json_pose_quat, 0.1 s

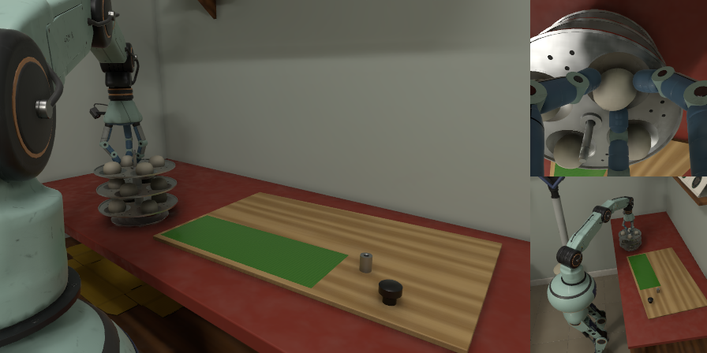R 425 547 149, 0 0 -100, 99 -14 0, 32, tips 0 -25 146, 19 11 145, -21 12 146. Base. Camera -78 -383 362, 72 64 -26, 66 -75 -1
{"arm": {"position": [0.425, 0.547, 0.149], "rotation": [0.001, 0.756, 0.655, -0.002], "gripper": 0.032, "thumb": [0.000, -0.025, 0.146], "index": [0.019, 0.011, 0.145], "middle": [-0.021, 0.012, 0.146]}, "base": [0.000, 0.000, 0.000]}

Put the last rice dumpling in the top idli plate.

{"arm": {"gripper": 0.042, "thumb": [0.000, -0.031, 0.146], "index": [0.025, 0.015, 0.145], "middle": [-0.026, 0.016, 0.146]}}
